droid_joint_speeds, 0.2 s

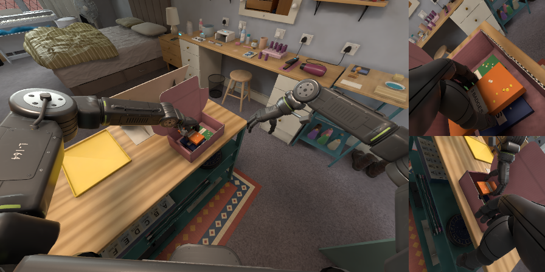R joints 74 51 -74 86 108 -70 -55, 537 -205 971, 0 0 -100, 11 99 0, 64, tips 13 1 104, 18 78 105, 4 78 105, -10 79 102, -23 79 90. L joints 92 31 -120 86 76 -26 28, 592 76 878, 0 0 -100, -77 64 0, 50, tips 13 -6 104, 18 -69 105, 3 -69 105, -11 -68 102, -23 -63 92. Torso joints 734. Base. Camera 129 -10 1403, 65 4 -76, 5 -100 -1

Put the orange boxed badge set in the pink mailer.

[0.00, 0.00, 0.00, 0.01, 0.00, 0.00, 0.00, 0.20, 0.000, 0.000, 0.000, 0.000, 0.000, 0.000, 0.000, 0.000, 0.000, 0.000, 0.000, 0.000, 0.000, 0.000, 0.000, -0.29, -0.11, 0.00, -0.26, -0.18, 0.17, 0.04, 0.57, 0.002, -0.057, -0.018, 0.001, 0.028, -0.005, -0.001, 0.012, -0.003, 0.002, 0.005, -0.002, 0.000, 0.000, 0.000, 0.000, 0.000, 0.000, 0.00]
